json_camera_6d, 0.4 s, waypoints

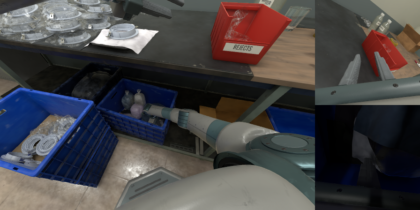R 21 186 1034, 34 60 73, 35 -80 49, 0. L 47 -289 331, 78 -21 58, 58 -8 -81, 40. Camera 1105, 0 -64 -77
{"right": {"position": [0.021, 0.186, 1.034], "rotation": [-0.875, -0.083, 0.477, 0.345, -0.798, 0.494], "gripper": 0.000}, "left": {"position": [0.047, -0.289, 0.331], "rotation": [-0.219, -0.974, -0.062, 0.581, -0.079, -0.810], "gripper": 0.040}}

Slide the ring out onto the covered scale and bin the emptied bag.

{"right": {"position": [0.022, 0.186, 1.035], "rotation": [-0.875, -0.087, 0.476, 0.345, -0.802, 0.488], "gripper": 0.004}, "left": {"position": [0.047, -0.290, 0.332], "rotation": [-0.220, -0.974, -0.061, 0.581, -0.080, -0.810], "gripper": 0.040}}
